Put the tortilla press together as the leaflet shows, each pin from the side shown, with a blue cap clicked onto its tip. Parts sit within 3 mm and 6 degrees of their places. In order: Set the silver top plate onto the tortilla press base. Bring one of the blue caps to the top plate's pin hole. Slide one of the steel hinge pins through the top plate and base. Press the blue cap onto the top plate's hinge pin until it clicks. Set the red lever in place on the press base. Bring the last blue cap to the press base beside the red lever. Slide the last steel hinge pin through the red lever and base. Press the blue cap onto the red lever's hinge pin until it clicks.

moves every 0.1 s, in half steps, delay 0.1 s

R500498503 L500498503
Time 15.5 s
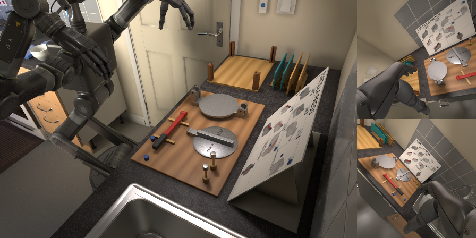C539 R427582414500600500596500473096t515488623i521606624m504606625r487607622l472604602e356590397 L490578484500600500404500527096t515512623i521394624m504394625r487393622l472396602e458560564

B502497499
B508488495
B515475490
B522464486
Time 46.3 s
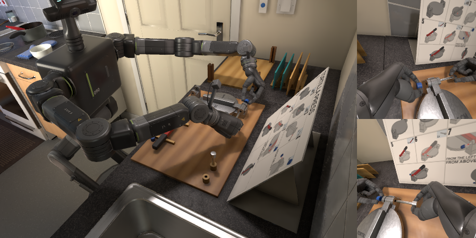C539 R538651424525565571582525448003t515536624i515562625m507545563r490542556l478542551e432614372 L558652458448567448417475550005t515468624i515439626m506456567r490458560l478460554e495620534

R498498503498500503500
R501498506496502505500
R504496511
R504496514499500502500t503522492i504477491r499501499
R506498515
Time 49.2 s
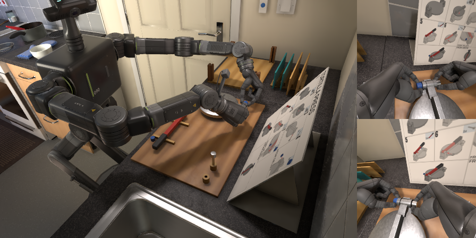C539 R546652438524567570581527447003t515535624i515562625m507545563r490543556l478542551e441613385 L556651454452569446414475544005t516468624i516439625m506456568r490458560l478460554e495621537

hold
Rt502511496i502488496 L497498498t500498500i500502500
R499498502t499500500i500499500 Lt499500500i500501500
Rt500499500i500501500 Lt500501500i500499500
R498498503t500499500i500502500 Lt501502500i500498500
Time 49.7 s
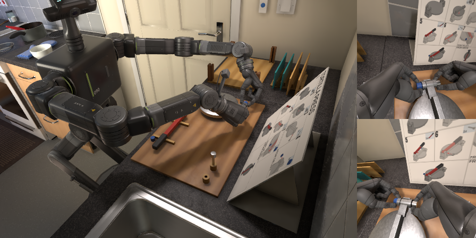C539 R546652438524567570581527447005t514534624i515563625m507545563r490543556l478542551e441613385 L556651454452569446414475544006t515469624i516439626m506456568r490458560l478460554e495621537

Rt501499500i500502500 Lt501502500i500497500
Rt501498500i500502500 Lt501503500i500497500
Rt501491500i500506500m500498503r500499504l500499502 Lt500504500i500496500m500500502r500500502l500500502
R497496498t501492500i500507500m500499506l501498505 Lt500504500i500496500l501501503
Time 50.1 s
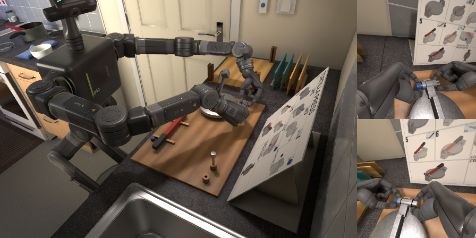C539 R546652439524567570581527447008t515532624i515565625m507545563r490543556l478542551e442613385 L556651454452569446414475544010t516471624i516436625m506456568r490458560l478460554e495621537

R495496493495496506500t500494500i500507500r500498507l500499504 L499496504505502494500i499497500m500500502r499500503
R493494487487492513500i500502500m499500506e508480516 L501496508511506489500m500500502l501501503
R490490484481488521500i500497500m499500506r500500504l500500502e521470532 L502492514521510481500m500500502r500500502l500500502
R487488484476484527500r500500502 L498490516525512474500m500500502r500500502
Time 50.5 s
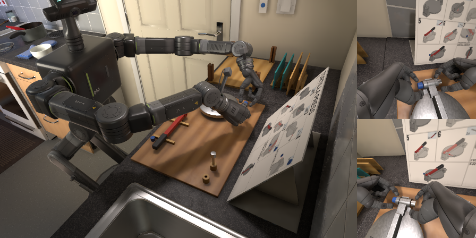C539 R545651437517573567581528449018t515525624i515572625m506544570r490540563l478540556e442612387 L556651455454574451414477545015t515474624i515432625m506456571r490458563l479461558e495620537

R482484496474482530500m500500502r500500502 L488488516526512470500m500500502l500500501e502468520
R481480508475482529500m500500502r500500502l500500502 L479484514525512471500m500500502r500501501e500468526
R480480512479486524500m500500501r500500502 L476484511521510476500m500500502r500501501e499476520
R483486509484490518500 L479488507516508482500
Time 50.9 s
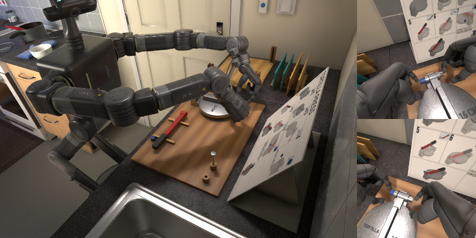C539 R541649436493584554580536453017t515525624i515569625m506543574r490541565l478540558e447605397 L555650459468590470414485549015t515475624i515432625m506456573r490459565l479461559e495614541

R489490504490494510500l501500501 L489490501510504490500r500501501
L494496498
Rl501499501 L497498498500500500500
hold
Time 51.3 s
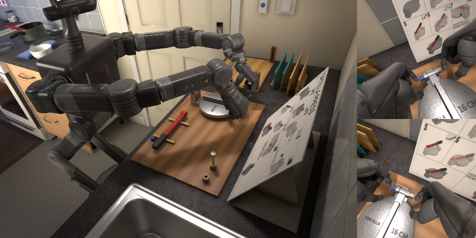C539 R540648437486587548580539453017t515525624i515569625m506543574r490541566l478540559e450602404 L553649460473593476414488550015t515475624i515432625m506456574r490460566l479461559e495611543

hold
R497498500 L496494499
R499498502502502501500 L495494496
R502498504 L495494493
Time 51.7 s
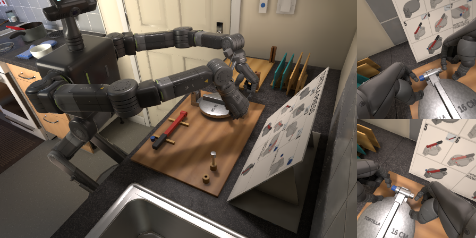C539 R540648437486587548580539453017t515525624i515569625m506543574r490541566l479539560e450602404 L553649460472593476414488550015t515475624i515432625m506456574r490460566l479461559e495612543

R501498508 L493496492
R504498511 L490496490
R504498514 L487498484
R505496517 L485498480
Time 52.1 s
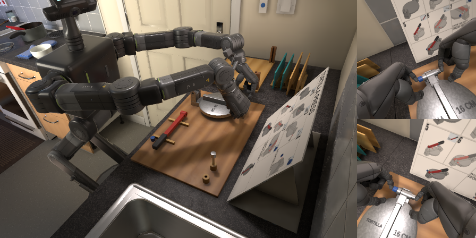C539 R541648438486586548579540453016t515525624i515568625m506543574r490541566l479539560e451602407 L553648459473593476414488550015t515475624i514432625m506456574r490460566l479461559e495611543

R505496522 L483498476498502499500
R507496526 L481498472
R508498529 L479498468i501501500
R506496531i501501501
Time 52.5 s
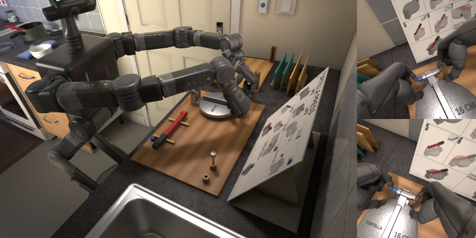C539 R542648438485587547577540451016t515525624i515568625m506543574r490541566l479539560e452602412 L552648459475594476413488548016t515475624i514431625m506456574r490460566l479461559e495611543

R505496529 L480500471
R500496523 L483500479
R495498516i502498500 L490500487
R491498508i502497500 L494500495i502501500
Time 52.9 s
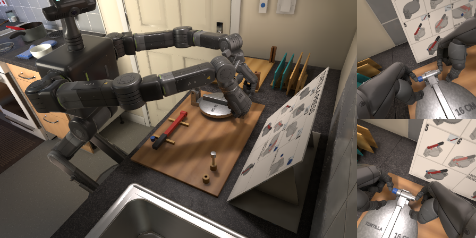C539 R542648438486587547577539450018t515525624i514571626m506544574r490541566l479539560e452602413 L552648458475594476413488548016t515475624i514431625m506456574r490460566l479461559e495611543

R489498501 L497498500
R487498497i502496500 L498498506
R486498492i501496499 L501498508
R487496487i501497499 L501498508
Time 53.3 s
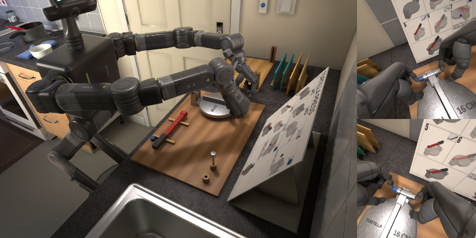C539 R541648438486586548579539452017t515525624i516568626m506544574r490541566l479539560e451602407 L553649459473593476414488550015t515475624i516432625m506456574r490460566l479461559e495612543

R488496486i500499499 L501496508i499500500
Ri499501500
Ri499502500 L499498502
R497498498
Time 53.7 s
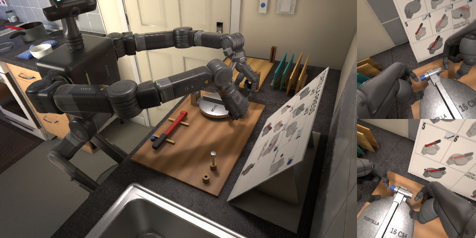C539 R539648436486586548579539453016t515525624i516567625m506544574r490541566l479539560e449602403 L554648461473593476414488550015t515475624i516432625m506456574r490460566l479461559e495612544

hold
R496498499
R489494494 L493490499
R481484482498500499500 L486476499501500498500
R462470465497498495500e474476436 L468460492504500495500
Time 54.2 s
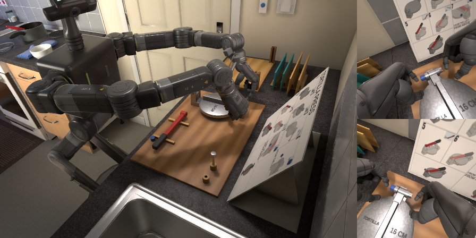C539 R539648436486586548579539453016t515525624i515568625m506544574r490541566l479539560e449602402 L554649461473593476414488550015t515475624i515432625m506456574r490460566l479461559e495612544

R440458447495496493500 L442450483506500492500
R421452432493496492500 L415450469509502492500
R409450428492494491500 L397458457510502490500e499466502
R405454427490494490500 L390472452510500490500e499468494
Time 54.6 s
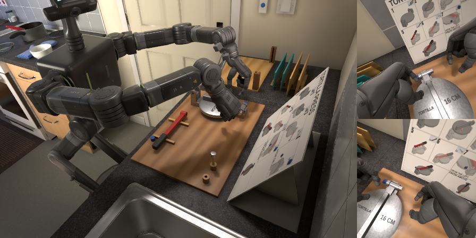C539 R531642428488588546581535453016t515525624i515568625m506544574r490541566l479539560e440597385 L546641459477595478414490550015t515475624i515432625m506456574r490460566l479461559e494607547

R402458427490494490500 L389482448509500489500e502470478
R402462427490494490500 L388490445509502489500
R403460429490494490500 L388494442510502490500
R402462427492492491500 L389498443510502490500
